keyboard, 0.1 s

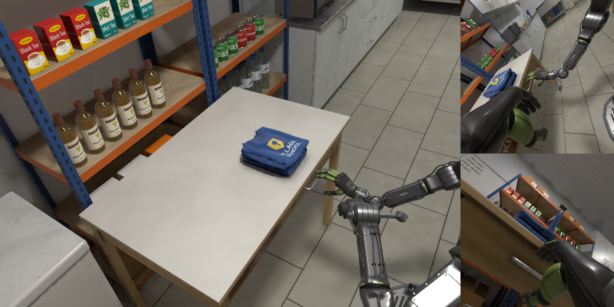R 294 1135 1104, -75 41 52, -34 -91 23, 78, tips 15 0 124, 21 94 125, 4 93 126, -13 93 122, -27 94 107. L 315 959 745, 0 100 9, -11 9 -99, 40, tips 14 -20 125, 21 -75 125, 4 -74 125, -13 -75 122, -28 -77 110. Base. Camera 1872, -6 64 77, 100 10 0

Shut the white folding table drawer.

R> d11 r3 s6 k1 q1 l1
